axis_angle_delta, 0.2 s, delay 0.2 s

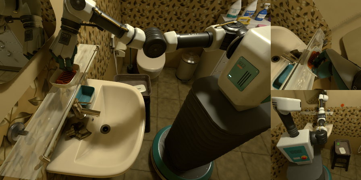R 700 -231 1171, 24 -9 -97, 40 91 2, 0, tips 16 38 124, 24 53 125, 6 52 124, -10 43 56, -22 42 51. Base. Camera 569 258 1566, -19 -61 -77, -96 26 3

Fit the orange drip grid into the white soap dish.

position: 0.1 0.1 0.1; gripper: 0.4; thumb: 0.0 -0.2 0.0; index: 0.0 0.2 0.0; middle: 0.0 0.2 0.0; ring: 0.0 0.0 0.0; little: 0.1 -0.1 0.1
base: 0.0 0.0 0.0
